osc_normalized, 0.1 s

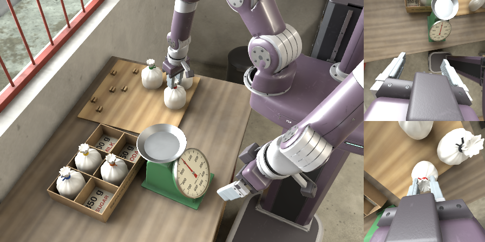R -79 -561 926, -5 -13 -99, -94 35 0, 30. L 390 -148 1198, -10 -46 -88, -98 21 0, 94. Base. Camera 819 -62 1862, -59 -31 -75, -46 89 -1

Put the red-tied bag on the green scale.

[0.000, 0.000, 0.000, 0.000, 0.000, 0.000, 1.00, 0.000, 0.000, 0.000, 0.000, 0.000, 0.000, -1.00, 0.000, 0.000, 0.000]
